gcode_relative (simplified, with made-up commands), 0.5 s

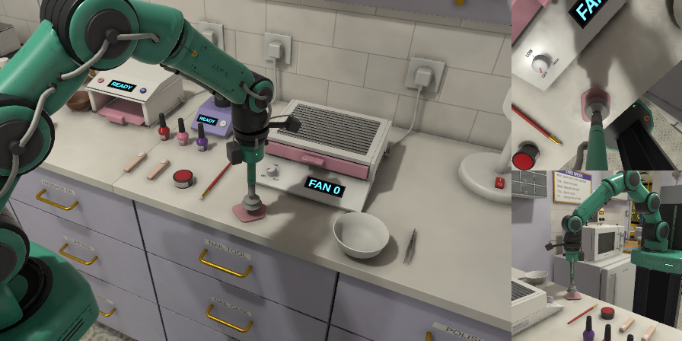R 504 -174 29, 0 0 -100, -66 -75 0, 40. Camera -121 -480 672, 71 33 -62, 43 -91 0

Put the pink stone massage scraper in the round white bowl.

G91 G1 X-0.2 Y0.2 Z-2.6
